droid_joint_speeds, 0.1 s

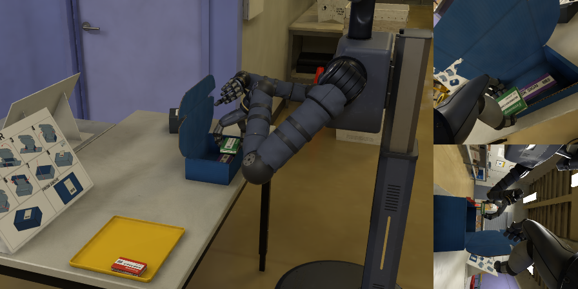R joints 29 34 -18 81 127 -81 -135, 544 -149 946, 49 80 -34, -67 60 44, 60, tips 15 9 124, 21 84 125, 4 84 125, -13 86 122, -28 87 109. L joints 39 30 -56 133 17 -111 69, 428 100 891, 0 0 -100, -100 -10 0, 50, tips 15 -13 125, 21 -78 126, 4 -79 125, -13 -79 122, -28 -74 109. Torso joints 666. Base. Camera -48 1661 1572, 30 -87 -39, -95 -32 1

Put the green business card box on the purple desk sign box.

[-0.01, 0.00, 0.00, 0.00, 0.00, 0.00, -0.01, 0.37, 0.000, 0.000, 0.000, 0.000, 0.000, 0.000, 0.000, 0.000, 0.000, 0.000, 0.000, 0.000, 0.000, 0.000, 0.000, 0.31, -0.57, -0.39, -0.59, -0.11, 0.07, 0.10, 0.63, 0.000, 0.000, 0.000, 0.000, 0.000, 0.000, 0.000, 0.000, 0.000, 0.000, 0.000, 0.000, 0.000, 0.000, 0.000, 0.006, 0.000, 0.000, 0.00]
